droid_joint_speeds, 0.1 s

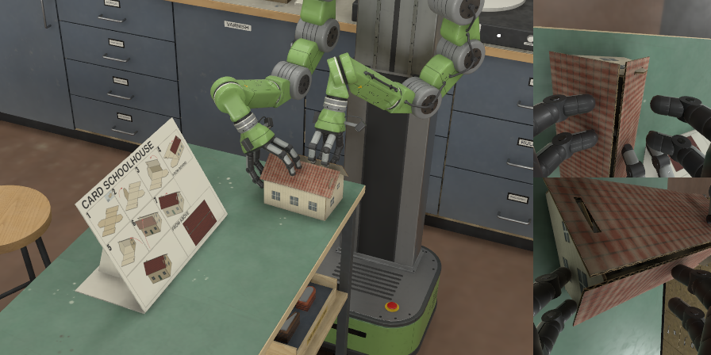R joints 11 -4 46 69 160 147 39, 507 -130 931, 3 59 -81, 5 80 59, 95, tips 18 -56 147, 18 55 147, -18 56 146, -18 -56 147. L joints -36 -14 53 88 118 132 -17, 476 -19 970, 42 -2 -91, 91 3 42, 46, tips 18 31 131, 18 -31 130, -18 -30 130, -18 30 130. Torso joints 734. Base. Camera 2222 607 2148, -76 -34 -55, -41 91 0

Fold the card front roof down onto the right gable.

[0.00, 0.00, 0.00, 0.00, 0.00, 0.00, 0.00, 0.37, 0.000, 0.000, 0.000, 0.000, 0.011, -0.008, 0.000, 0.000, 0.000, 0.000, 0.000, 0.000, 0.03, 0.04, -0.05, -0.03, 0.05, -0.06, 0.02, 0.64, 0.000, 0.000, 0.000, 0.000, 0.000, 0.000, 0.000, 0.001, 0.009, 0.000, 0.000, 0.000, 0.000, 0.000, 0.000, 0.00]
